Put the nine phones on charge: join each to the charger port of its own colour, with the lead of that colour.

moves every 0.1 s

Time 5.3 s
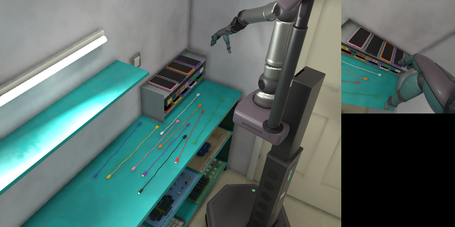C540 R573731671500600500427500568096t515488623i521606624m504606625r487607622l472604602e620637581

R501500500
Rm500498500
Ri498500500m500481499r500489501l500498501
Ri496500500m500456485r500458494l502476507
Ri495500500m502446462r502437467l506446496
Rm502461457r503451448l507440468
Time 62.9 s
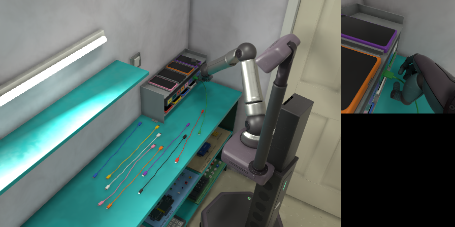C540 R550811707464590525556500583008t518530607i518564608m506544574r490540566l479539559e595707616

Ri500495500
Ri501495500
Ri500496500
Rt499502500
Rt499503500i500499500
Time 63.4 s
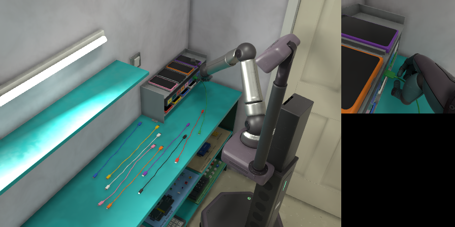C540 R550810707464590525556500583002t518534607i518558608m506544574r490540566l479539559e595707616

Rt500501499i501497499
Rt501508495i502490495m500500498r500500498l500500498
Rt500503498i500497498m499500500r500500499l500500499
Rt500500501i499503501m500500501r500500501l500500501
R497498502i499505502r500500501
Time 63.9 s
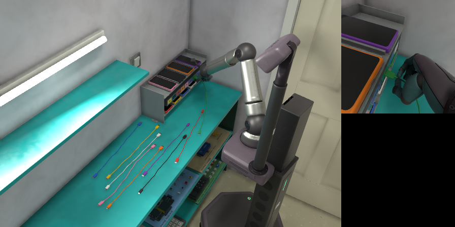C540 R550810707464590525556500583000t518538605i519556607m506544574r490540566l479539559e595707616

R493498505t500499502
R490498507i500501501
R488499506i500499500
R485498506t501500500
R482498506t503500500
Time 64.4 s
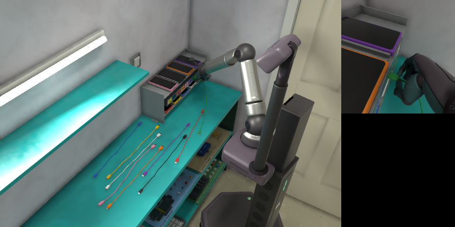C540 R548810709464590525557500582000t512536606i518559609m507544575r490540566l479539560e594709618

R482499505t505500501
R483499504t507502500i501496498m500500499l500500499
Rt508507498i502491495m500500497r500500497l500500498
Rt509512495i503487492l501500497
Rt510515494i503484490m500500497r500500497
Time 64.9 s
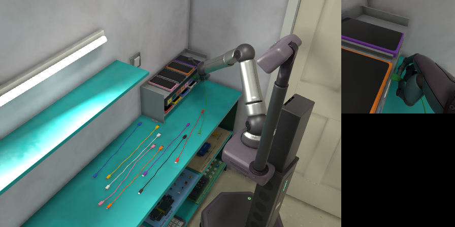C540 R547810710464590525557500582000t509538602i522558608m507544572r490540563l479539557e594710619

Rm500500497r500500498l501500498
R487498501t508508498i499488492m500500499r500500499l500501500
R489499500t507499502i500498498m500500502r500500502l500500502
Rt506491504i499507500m500500504r500501503
R489499500t507489505i498508500r500500502l500500502
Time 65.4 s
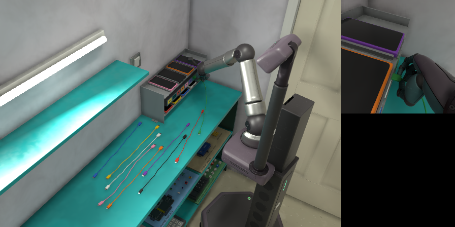C540 R545810710463590525557500582004t509534604i519562608m507544573r490540565l479539558e593710619

Rt509489506i498508500r500500502
R498501499500500499500t507495502i498503500l500500501
Rt503500500i498501500m500500501
R503499498t503501499i500499500
R515500493i500498500m499500501
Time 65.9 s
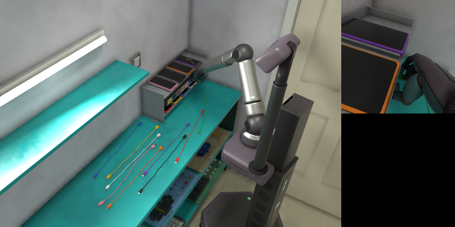C540 R544810710464590525556500583013t517528607i517567608m507544574r490540566l479539559e593710619

R528500488m499500501e507487487
R529500487
Rt499500500
hold
hold
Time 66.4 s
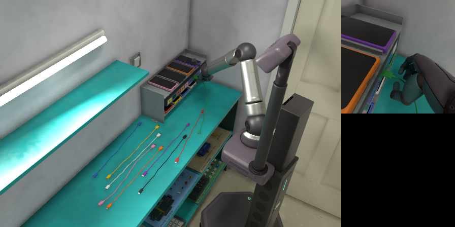C540 R551810707464590525556500583012t517528606i517566608m506543574r490540566l479539559e595707615

hold
hold
R508487494t500502500i500498499m500500499
R515477488500499500500t500503499i500496498r500500499l500500499
R519472479500494500500t500501499i500498499
R517476471500489500500t500498500i500501500l501500500
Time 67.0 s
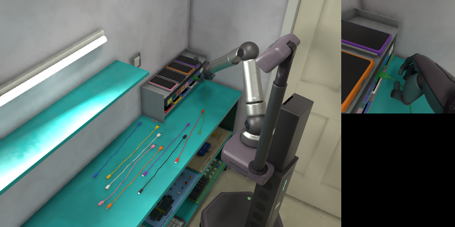C540 R555805704463590524555500583008t517530606i518564607m506543573r490540565l479539559e598703611

R512485465500483501500t500496501i500503501m500500501r500500501l500500501
R508492461500479501500i500503501
R507497458501476501500
R505499457501475500500
R505501456500475500500
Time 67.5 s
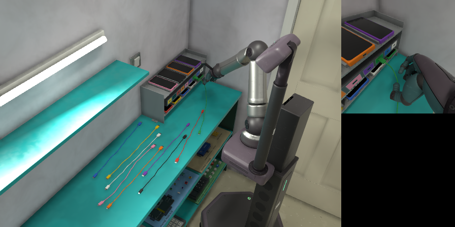C540 R558801689457589515530499595014t517527607i518567608m506543574r490540566l478539560e604695599

R505502457499475500500
R506504458499476501500
R506503459499476501500
R505504458500476501500
R504503458500475501500
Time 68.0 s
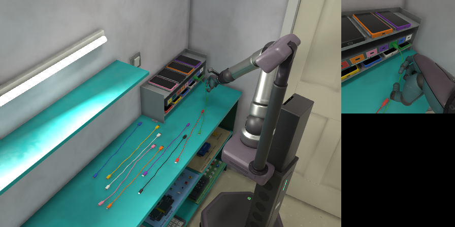C540 R559803671455589499497500600014t517527607i518567608m506543574r490540566l478539560e623695596

R504506458500475501500
R504506459500475502500
R504508458500475502500
R504510458500475501500
R504512458500475501500e537518503
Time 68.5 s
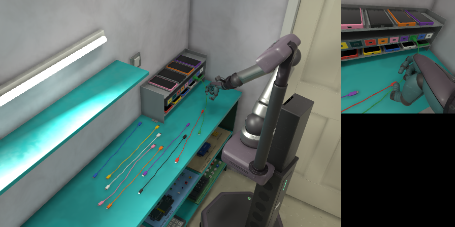C540 R560806654457589483464500593014t517527607i518567608m506543574r490540566l478539560e642700595

R503513458500475501500e532518504
R503514458499475501500e529519506
R503514460499475501500e523517508
R500516462499475500500
R497518465499475500500
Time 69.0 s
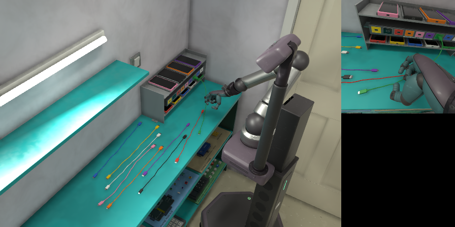C540 R561811637464588469434500575014t517527607i518567608m506543574r490540566l478539560e653707598

R492522469499475500500
R487525472499475501500
R483528477500475501500
R479531480500475500500
R477533481500475500500
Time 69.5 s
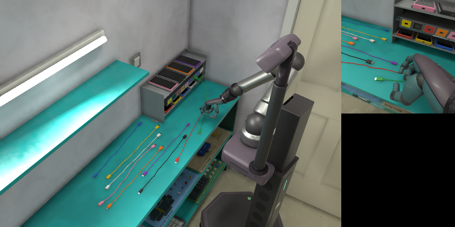C540 R557821626476588458412499548014t517527607i518567608m506543574r490540566l478539560e653717612

R476533483499475500500
R482525487499481500500
R490514492
hold
hold
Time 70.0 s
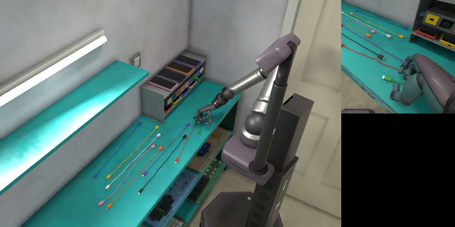C540 R551831622487587453404500527014t517527607i518567608m506543574r490540566l478539560e645725625

R500500499
hold
R498502497t500502499i500498499
R495507491t500506498i500494498m500500498r500500498l501500499
R492513486t500502499i500498499m501500500r500500499l501500500
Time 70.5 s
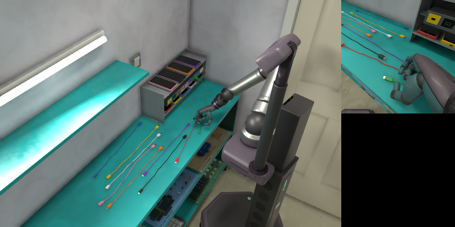C540 R550832620487587453404500527009t517530605i518564607m506543573r490540565l479539559e645726626

R490518483501501500500t500499501i500500501m500500501r499500500
R491520485t500498501r500500501
R494520489
R497518493
R499515497
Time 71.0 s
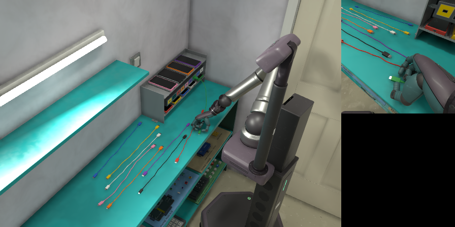C540 R547839616487588454404500527011t517529606i518565608m506543574r490540566l479539560e642732632

R500511498
R500507499
hold
hold
Rt500504501i500495501
hold
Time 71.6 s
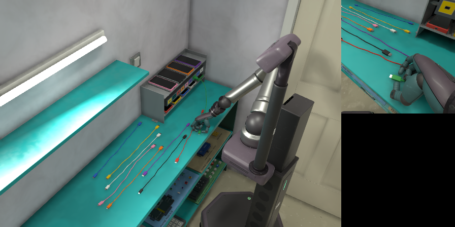C540 R547841616487588454404500527010t518529606i518565608m506543574r490540566l479539560e642735633

Ri500495500
Rt499503500i500495500
Ri500495500
hold
Rt499498500i500500501
